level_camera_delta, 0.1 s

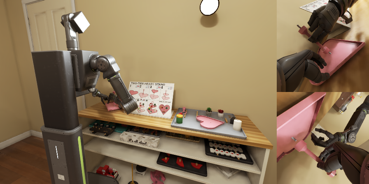R -247 342 1337, 12 1 99, -99 -2 12, 7, tips 13 30 105, 20 49 106, 6 50 105, -9 36 47, -19 35 42. L -334 415 1347, 16 98 11, -93 19 -32, 20, tips 12 -23 105, 20 -56 105, 5 -55 105, -8 -34 56, -18 -33 50. Base. Camera 463, 0 22 98, 100 2 0

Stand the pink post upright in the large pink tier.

R500501500499500500493t501514495i499492498m500495498r500500500l500500500 L500504500t500500500i501500500m500500500r500500499l500500500 B500500500
